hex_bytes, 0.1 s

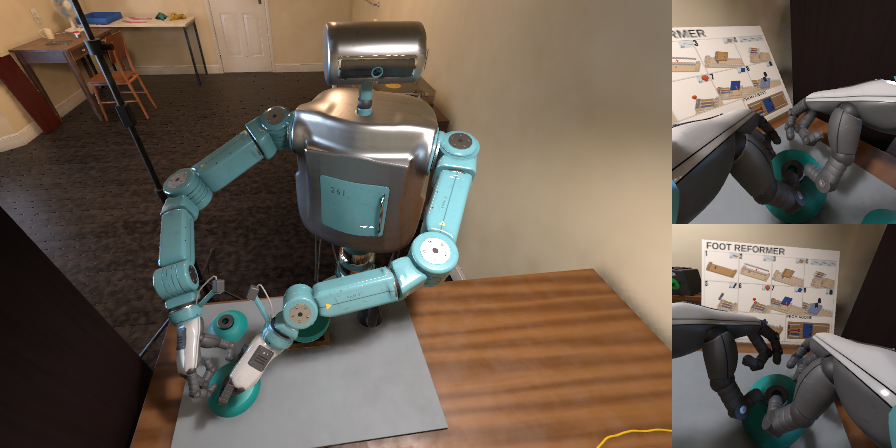R -223 666 263, 58 80 -13, -23 0 -97, 31, tips 16 15 108, 16 78 108, 6 44 74. L -210 665 262, -57 81 14, 24 0 97, 31, tips 15 -15 108, 16 -79 108, 6 -43 74. Base. Camera 1566, 1 67 74, 100 -1 0

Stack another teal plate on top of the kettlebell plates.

7C580B84E800800800AC58008008008008008008008008007CC7F7853800800800AE0800800800800800800800800800800800800
